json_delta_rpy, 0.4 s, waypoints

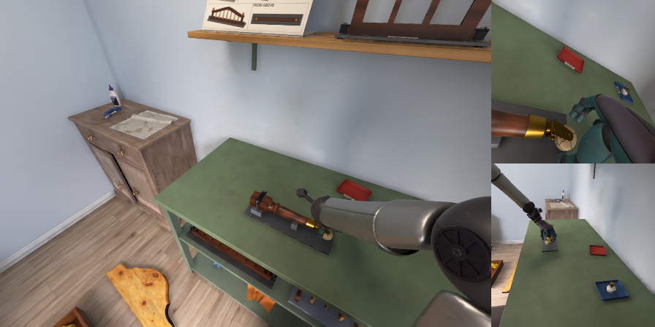R 503 133 84, 0 0 -100, 90 -43 0, 60, tips 15 9 124, 23 84 125, 7 84 125, -10 40 66, -21 39 59. Base. Camera 16 197 705, 68 38 -63, 49 -87 0

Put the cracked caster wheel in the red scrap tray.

{"arm": {"position": {"x": 0.1, "y": 0.3, "z": -16.0}, "rotation": {"roll": 0.3, "pitch": 0.2, "yaw": -0.5}, "grip": 0.49, "thumb": {"thumb_x": 0.0, "thumb_y": 7.0, "thumb_z": 0.0}, "index": {"index_x": 0.0, "index_y": -7.2, "index_z": 0.0}, "middle": {"middle_x": 0.0, "middle_y": -7.2, "middle_z": 0.0}, "ring": {"ring_x": 0.0, "ring_y": -0.1, "ring_z": -0.1}, "little": {"little_x": -0.2, "little_y": 0.1, "little_z": -0.5}}, "base": {"forward": -0.1, "left": -0.5, "turn_left": 0.0}}
